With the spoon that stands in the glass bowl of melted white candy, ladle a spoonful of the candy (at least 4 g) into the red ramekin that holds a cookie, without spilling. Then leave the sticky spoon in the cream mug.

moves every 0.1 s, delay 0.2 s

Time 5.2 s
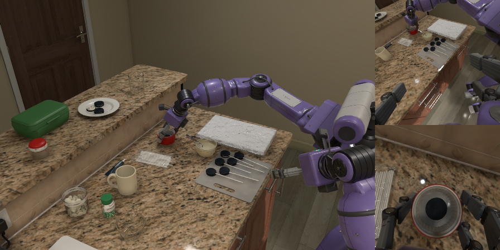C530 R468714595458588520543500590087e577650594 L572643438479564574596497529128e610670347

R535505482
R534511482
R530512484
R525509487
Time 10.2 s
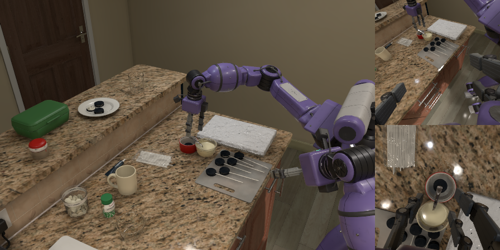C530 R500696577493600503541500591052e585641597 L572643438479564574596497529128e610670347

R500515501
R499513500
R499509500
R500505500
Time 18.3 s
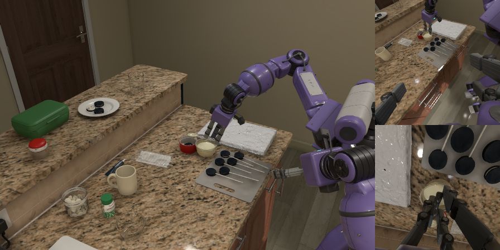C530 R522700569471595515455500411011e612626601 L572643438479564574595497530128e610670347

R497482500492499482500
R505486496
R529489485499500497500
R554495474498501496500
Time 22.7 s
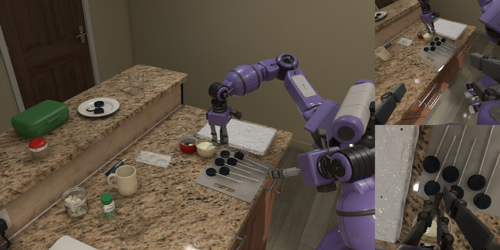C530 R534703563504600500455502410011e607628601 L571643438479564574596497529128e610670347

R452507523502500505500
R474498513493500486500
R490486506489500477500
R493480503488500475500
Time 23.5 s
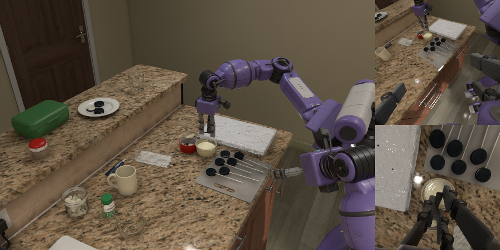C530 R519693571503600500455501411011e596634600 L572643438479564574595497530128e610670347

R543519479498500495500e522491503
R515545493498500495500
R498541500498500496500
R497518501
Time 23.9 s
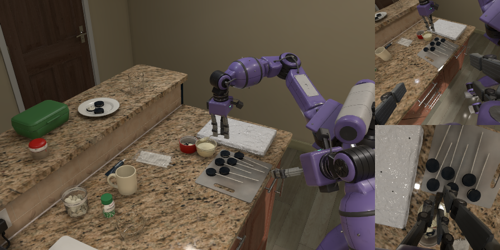C530 R535693563508600498456501410011e605629601 L573642437479564574596497529128e610670347

R500501500
hold
hold
hold
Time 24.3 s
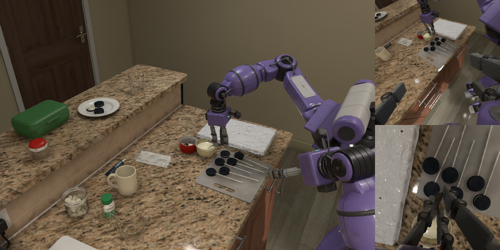C530 R534704563511599496456501410011e603631601 L572643438479564574596497529128e610670347

hold
R501499500
hold
hold
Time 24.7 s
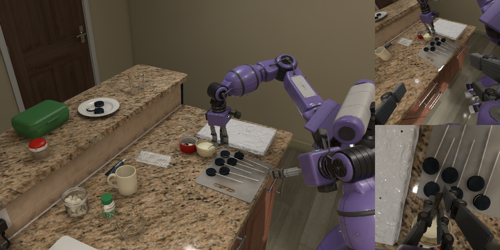C530 R534704563511599496456501410011e603631601 L572643438479564574595497530128e610670347

hold
hold
R506487499508500517500
R506477500516500533500
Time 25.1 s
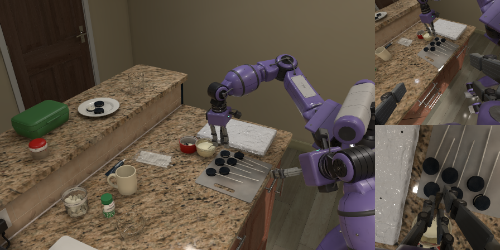C530 R534704563511599496456501410011e603630601 L572643438479564574596497530128e610670347

R481485511515500533500e535483499
R453503523510499522500e496503501
R455506521501500502500
R477497511493500484500
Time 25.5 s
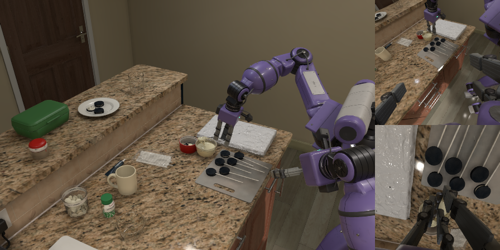C530 R532698564476596513455501411011e617623600 L573642437479564574596497529128e610670347

R490485505488500476500
R494480502488500476500
R498482499493500484500
R508486494
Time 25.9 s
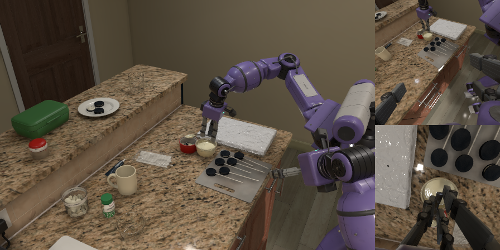C530 R520697571490599506455501410011e603630600 L572643438479564574596497529128e610670347

R535490483499500497500
R555499474498500496500
R538525482498500495500
R510546494498500495500
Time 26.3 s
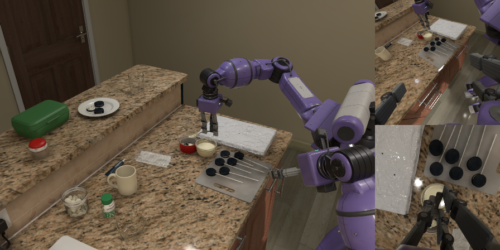C530 R525691567506600499456501410011e600632600 L571643438479564574596497529128e610670347

R496537501498500496500
R498512501500500501500
R506487499508500518500e532485502
R507477498515500533500e554475500
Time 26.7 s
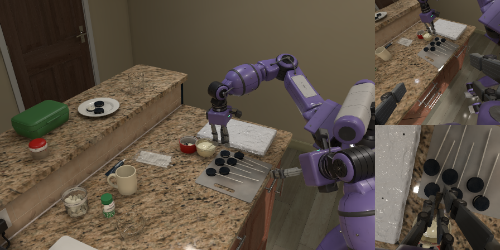C530 R534704563512599497456502410011e603630600 L571643438479564574595497530128e610670347

R480488510514500532500
R452504524509500522500
R455506522501500502500
R478496512493500484500
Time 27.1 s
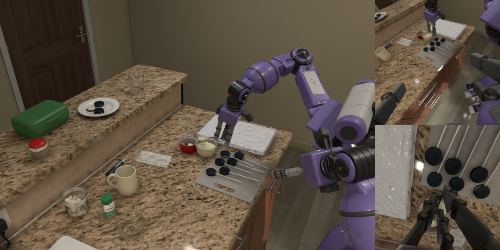C530 R532698564475596513456501410011e616623600 L573642437479564574596497529128e610670347

R491485504489500476500
R492481503488500475500
R490488503491500480500
R492496503495500487500
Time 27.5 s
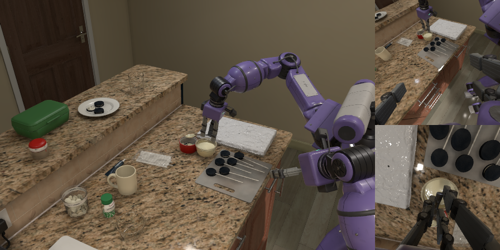C530 R520697571489599507455501410011e603629600 L572643438479564574596497530128e610670347

R497499501498500494500
hold
hold
hold
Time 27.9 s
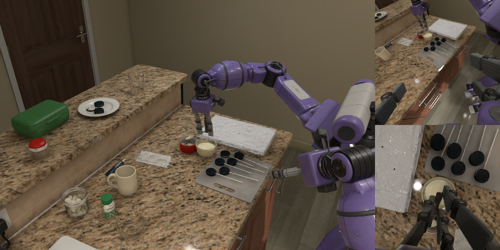C530 R516693572511599497456502410011e591637598 L572643438479564574595497530128e610670347

hold
hold
hold
hold
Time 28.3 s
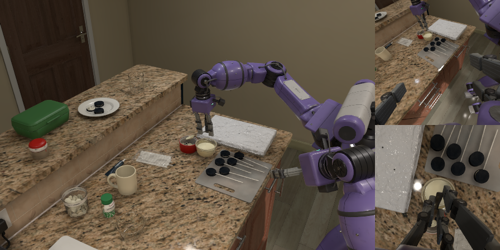C530 R517693572511599497456502410011e591637598 L572643438479564574595497530128e610670347

hold
R499499499
R499493496
R497486490499500498500
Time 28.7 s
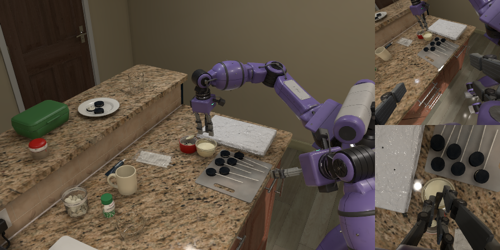C530 R517693572511599497456502410011e591637598 L572643438479564574595497530128e610670347

R492478481498504497500
R486473473497508496500
R479475468496516495500
R474481464496524495500
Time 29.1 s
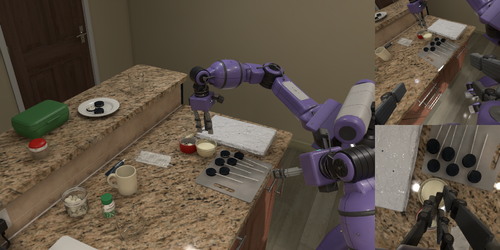C530 R515687567513599495454502411011e586639597 L572643438479564574595497530128e610670347

R470485462496530496500e465509476
R469487462496532496500
R468487463496532497500
R467489465496532498500
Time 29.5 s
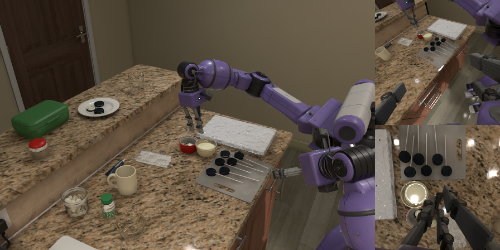C530 R504678552516597484427501431011e570645588 L572643438479564574595497530128e610670347

R467491471496533499500
R466493477495533500500
R465494482495532501500
R464496484495533501500
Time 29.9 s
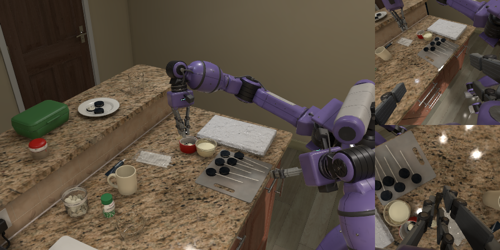C530 R490673537510595472404502473011e559647577 L572643438479564574595497530128e610670347

R464497485495533501500
R464496486495533502500
R464496487496533503500
R465496488496533503500
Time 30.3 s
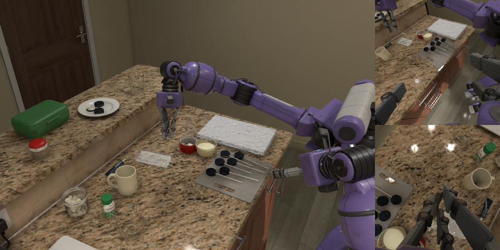C530 R475671530494593464402502522011e554647571 L572643438479564574595497530128e610670347

R467497490496533503500
R469498492497533504500
R472498495498533505500
R474498496498532505500
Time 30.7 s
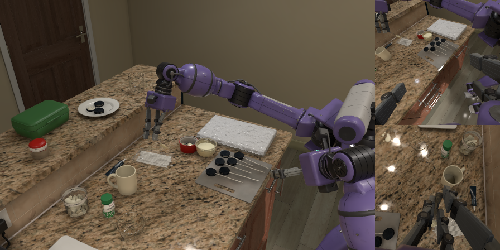C530 R460669524474590466424503565011e551647566 L572643438479564574595497530128e610670347

R474498497498532505500
R473498495498532505500
R471498490498527506500
R468498484499521507500
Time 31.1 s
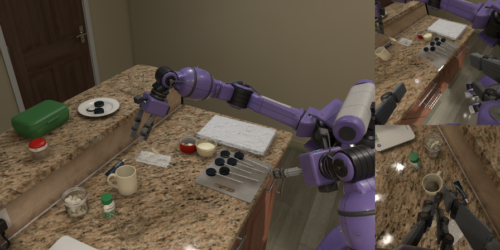C530 R449668522455587481464502593011e549646562 L572643438479564574595497530128e610670347

R465498477499513508500
R465497472500505508500
R473498477500501507500
R483499484500500505500
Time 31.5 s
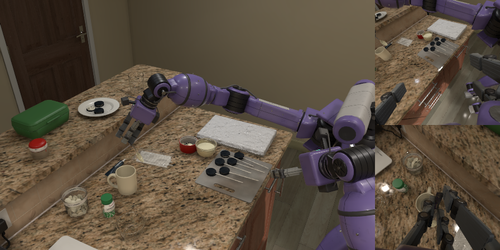C530 R435667515444583494495504600011e543645549 L572643438479564574595497530128e610670347

R491499494
hold
R499500501
hold
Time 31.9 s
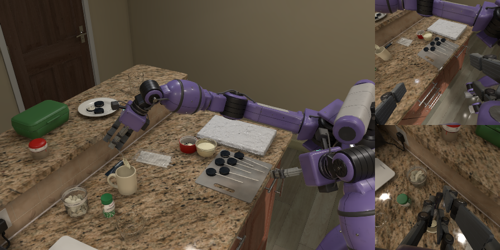C530 R427666507439579494495504600011e540645538 L572643438479564574595497530128e610670347

R500501500
R500506500500501501500
R500512501
R501522501501500502500
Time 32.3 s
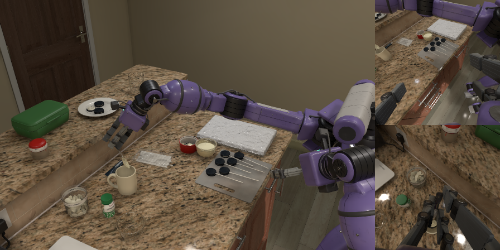C530 R427666507439579494495504600011e540645538 L572643438479564574595497530128e610670347

R501529501
R503534501500500502500e504514520
R504532501
R505529501
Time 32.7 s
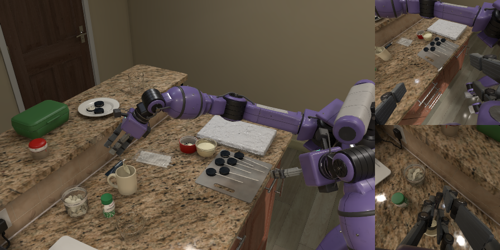C530 R427675507437577495496503600011e540650543 L572643438479564574596497529128e610670347

R504526501
R502519500
R501513499
R500508500
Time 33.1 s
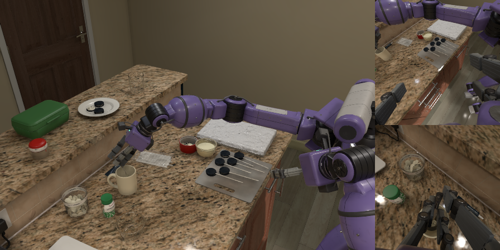C530 R429688508435576495496503600011e542656550 L572643438479564574596497529128e610670347

R500504500
hold
hold
hold
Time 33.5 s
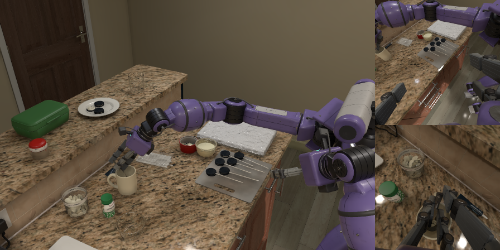C530 R429692508435576495496503600011e542657550 L572643438479564574596497529128e610670347

R500500500500500500515
hold
hold
hold
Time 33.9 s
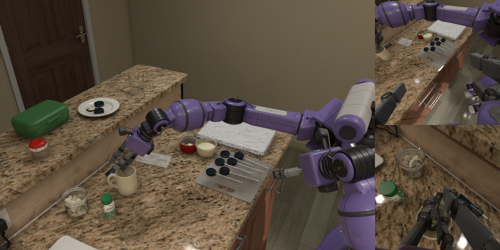C530 R429692508436576495496503600011e542657550 L572643438479564574596497530128e610670347

hold
hold
hold
hold
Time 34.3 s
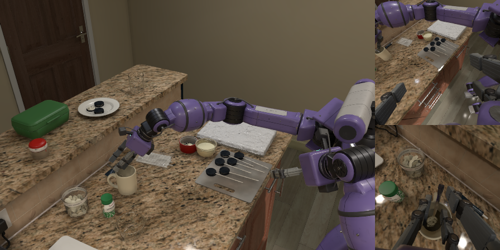C530 R429692508436576495496503600026e542657550 L572643438479564574596497530128e610670347

R502497500
R505492501
R509485501
R513479501500500500538
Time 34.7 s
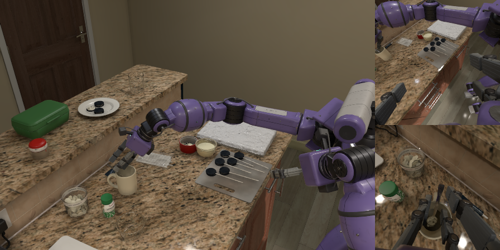C530 R429692508436576495496503600026e542657551 L572643438479564574596497530128e610670347

R516470501
R519463502
R520457501
R519456501
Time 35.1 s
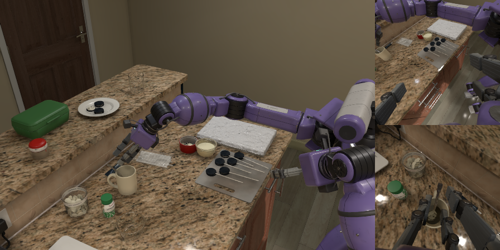C530 R435683508435576495496503600027e544653555 L572643438479564574596497529128e610670347

R515465501
R509478500
R504490500
R501497501
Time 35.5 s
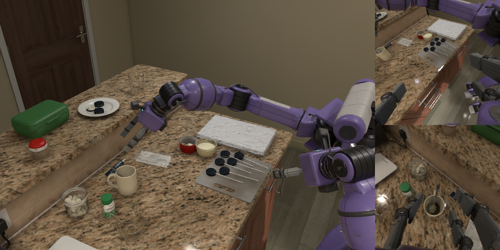C530 R443665509435576495496503600064e547646559 L572643438479564574596497529128e610670347

hold
hold
R504503505500501500540
R511506512500503499540
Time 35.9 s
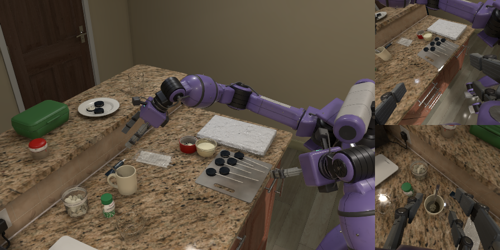C530 R444663509435576495496503600064e547645559 L572643438479564574596497529128e610670347

R520511524500505498540
R528515533499506497540
R534518540499507496540
R536520543500508495540
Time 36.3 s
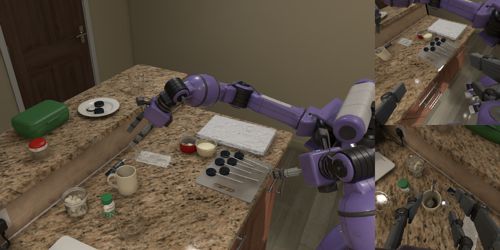C530 R448665514436577498500503600064e550646565 L572643438479564574596497529128e610670347

R537520543500509495540
R537520542499509495525
R537520542499508495500
R537520543500508495500
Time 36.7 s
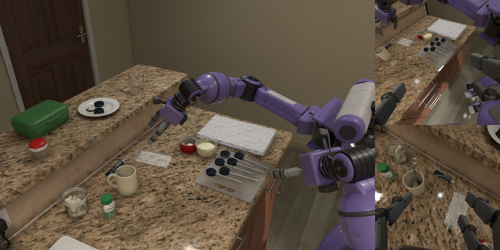C530 R464673532440580505513503599104e563646581 L572643438479564574596497529128e610670347

R537520543500508495500
R536520543500508495500
R537520543500509495500
R537520542499509495500e539486514
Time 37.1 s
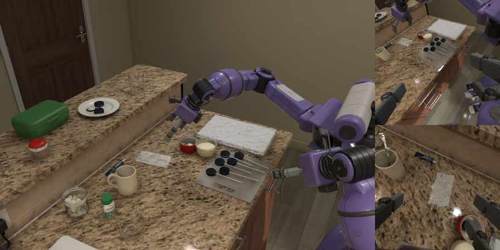C530 R479682551446583511525503597128e580641594 L572643438479564574596497529128e610670347

R535518540499508496500
R531516536500507496500
R523513527500506496500
R514508516
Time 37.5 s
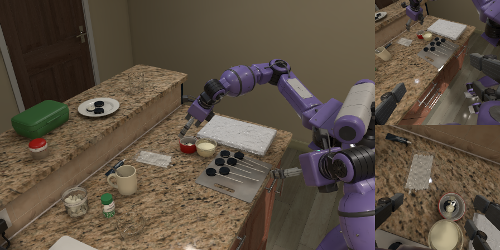C530 R495691569453587517537502593128e597635600 L572643438479564574596497529128e610670347

R506504508
R502501502500501499500
hold
hold
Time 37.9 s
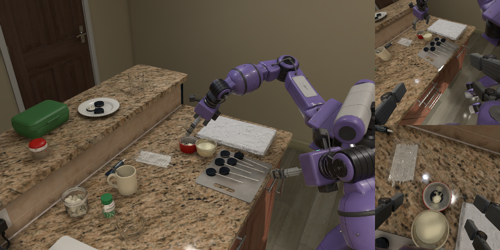C530 R502694577457588519542501591128e605632602 L572643438479564574596497529128e610670347

R498505502501500500490
R496513503
R492523504
R489531506
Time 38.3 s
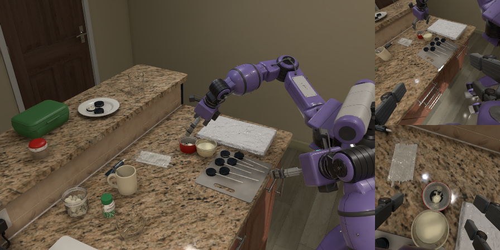C530 R502695578457588520543500590128e604632602 L572643438479564574596497529128e610670347

R489533506
R490529506
R492524504
R493520503
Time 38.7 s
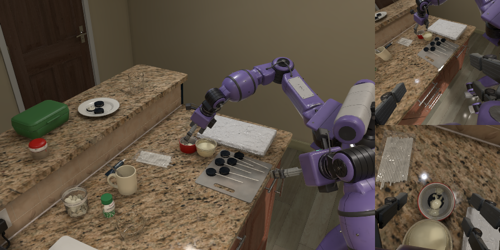C530 R498707580458588520543500590118e599634601 L572643438479564574595497530128e610670347

R496514502
R498508501
R499503501
hold
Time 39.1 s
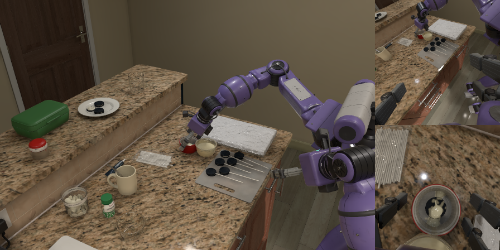C530 R495716581457588520543500590118e595637600 L572643438479564574595497530128e610670347

hold
hold
R500500500500500500461
hold
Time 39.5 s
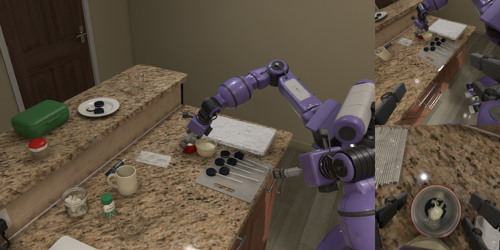C530 R495717582457588520543500590118e595637600 L572643438479564574595497530128e610670347

hold
hold
hold
hold
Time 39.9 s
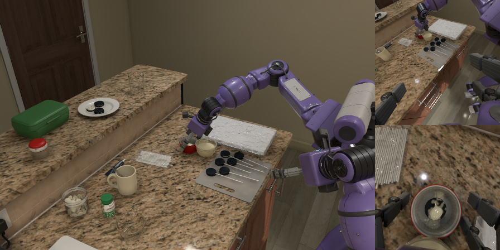C530 R495717582457588520543500590104e595637600 L572643438479564574596497529128e610670347

hold
hold
hold
hold
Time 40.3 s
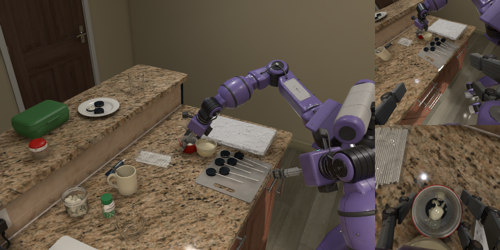C530 R494717582457588520543500590087e595637600 L572643438479564574596497529128e610670347

R498500500
R495499502
R488497505
R482495509
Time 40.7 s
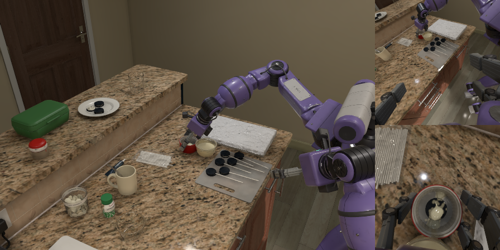C530 R494717582457588520543500590087e595637600 L572643438479564574596497529128e610670347

R475495513
R471496515
R469498516
R470500516
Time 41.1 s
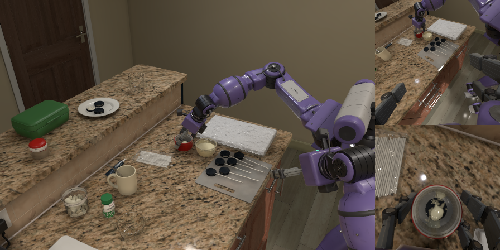C530 R487716585458588520543500590087e590640599 L572643438479564574595497530128e610670347

R477502512
R484502508
R491502505
R496502503
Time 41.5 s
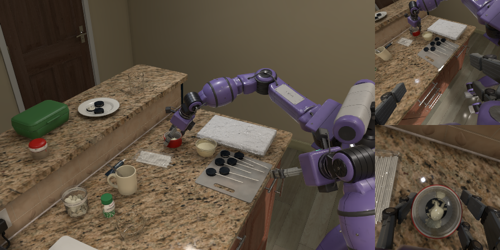C530 R474716592458589520543500590087e582645596 L572643438479564574595497530128e610670347

hold
R500500500
hold
hold
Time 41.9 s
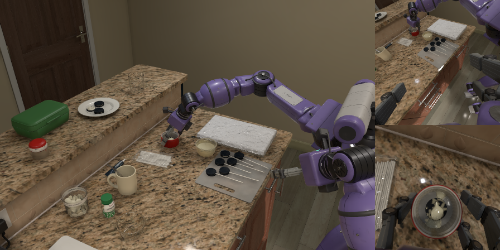C530 R472717593457588520543500590087e580647595 L572643438479564574595497530128e610670347

hold
R500501500500500500526
hold
hold
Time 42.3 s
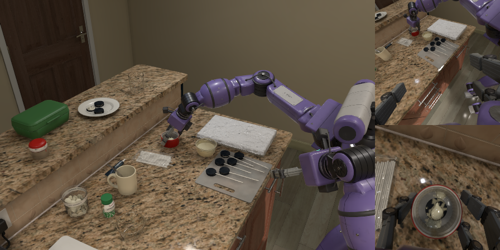C530 R472717593457588520543500590087e580647595 L572643438479564574596497530128e610670347

hold
hold
hold
hold
